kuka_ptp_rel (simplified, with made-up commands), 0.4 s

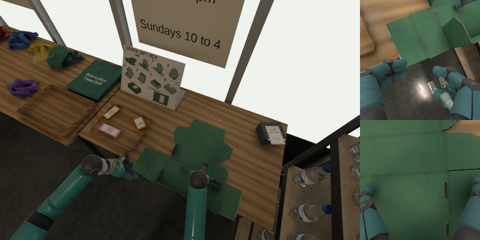R joints 55 -6 -1 60 -6 -85 109, 617 -64 2, 36 0 -93, 0 -100 0, 126, tips 0 -97 131, 12 102 130, -12 103 128. L joints 27 35 -5 111 48 -93 93, 481 241 68, 38 -30 -88, -45 -89 11, 46, tips 0 33 130, 12 -31 130, -12 -31 130. Torso joints 483. Base. Camera 332 -70 904, 51 23 -83, 44 -90 2

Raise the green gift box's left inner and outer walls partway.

L: PTP_REL {A1 -2.80, A2 -1.45, A3 -1.89, A4 -7.66, A5 -4.41, A6 5.68, A7 -1.90}
L: GRIP(46.2)
